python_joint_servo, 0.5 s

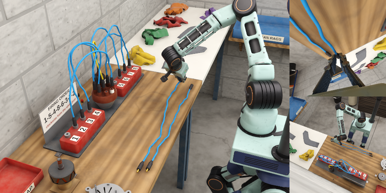R joints -113 -46 -112 121 -89 81 -29, 425 -277 70, 0 -65 -76, 97 -17 15, 14. Torso joints 311. Base. Camera 52 1094 924, 32 -76 -56, -93 -38 -2
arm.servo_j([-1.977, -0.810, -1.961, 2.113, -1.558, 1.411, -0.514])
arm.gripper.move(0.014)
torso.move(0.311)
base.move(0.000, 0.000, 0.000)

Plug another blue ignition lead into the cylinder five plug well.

arm.servo_j([-1.950, -0.843, -1.851, 1.946, -1.388, 1.350, -0.396])
arm.gripper.move(0.000)
